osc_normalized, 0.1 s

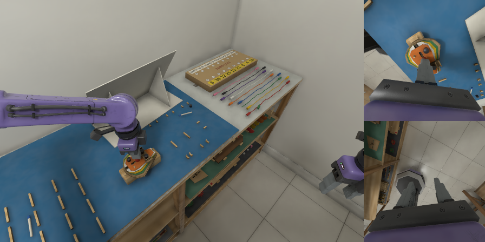R 355 -401 146, 0 0 -100, -17 -99 0, 50. L 454 180 109, 1 0 -100, 100 9 1, 0. Base. Camera 128 4 624, 69 4 -72, 6 -100 0

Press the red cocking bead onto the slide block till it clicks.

[0.000, 0.000, 0.000, 0.000, 0.000, 0.000, -0.05, 0.001, -0.003, 0.043, 0.000, 0.000, 0.000, 1.00, 0.000, 0.000, 0.000]
